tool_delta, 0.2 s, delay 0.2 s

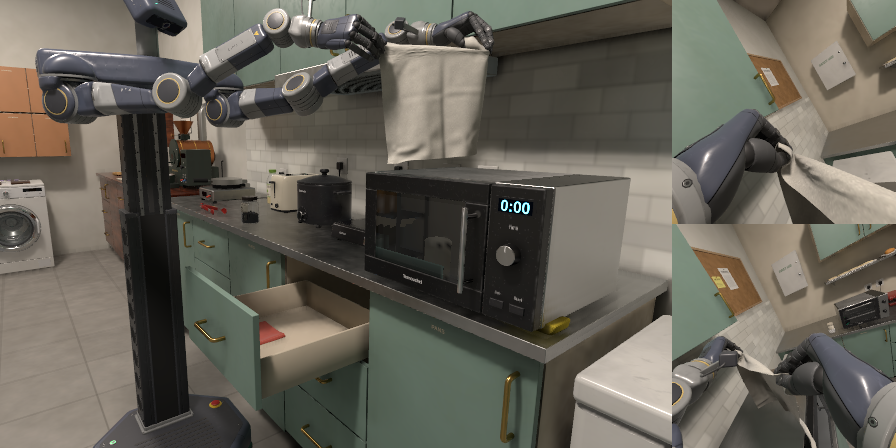R 99 -216 1042, 87 39 31, 41 -21 -89, 0, tips 13 42 125, 22 50 126, 4 51 127, -13 47 121, -27 49 109. L 346 -214 1052, 57 67 -48, -61 73 30, 0, tips 14 -40 125, 18 -51 126, 4 -49 126, -12 -47 122, -28 -49 109. Camera 1271, 0 19 98, 100 0 0

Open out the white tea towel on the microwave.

R500500500500500500500t505522490i498488495m501492496r500501501l500500500 L500500500t503476490i501514494m501506497r500499500l500499500
